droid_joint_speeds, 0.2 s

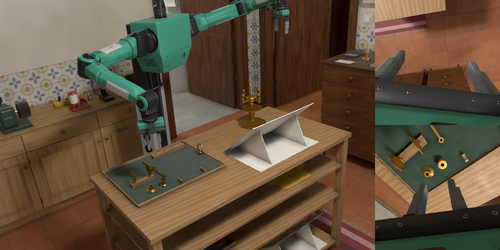R joints 84 86 -102 84 -88 72 -135, 474 -680 202, 0 1 -100, 73 68 1, 36. L joints 107 57 -91 85 -82 104 -101, 623 417 485, 0 0 -100, -77 64 1, 110. Torso joints 755. Base. Camera 1444 -1738 902, -54 74 -40, 83 55 -10

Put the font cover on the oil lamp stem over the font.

[-0.14, -0.24, -0.52, -0.68, 0.38, -0.60, -0.38, 0.68, 0.01, 0.00, 0.00, -0.01, 0.00, 0.01, 0.00, 0.00, -0.007, 0.000, 0.000, 0.00]
